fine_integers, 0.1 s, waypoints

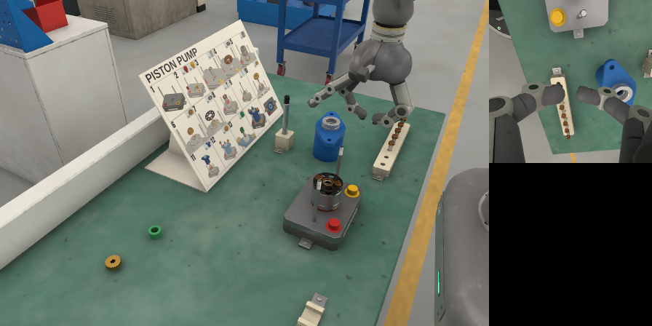R 292 -341 175, 0 0 -100, 95 -32 0, 13, tips 0 -19 157, 30 123 158, 0 17 160, -30 124 158. Base. Camera 270 418 609, 30 -73 -61, -93 -37 -1
29214,-34098,17457,-25522,-18300,-55,1313,0,-1922,15743,3035,12308,15809,0,1720,15973,-3034,12363,15792,0,0,0

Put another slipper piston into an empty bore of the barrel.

26934,-38807,16547,-26209,-17428,58,1319,0,-1892,15748,3034,12383,15735,0,1733,15966,-3034,12469,15684,-4,-1,0
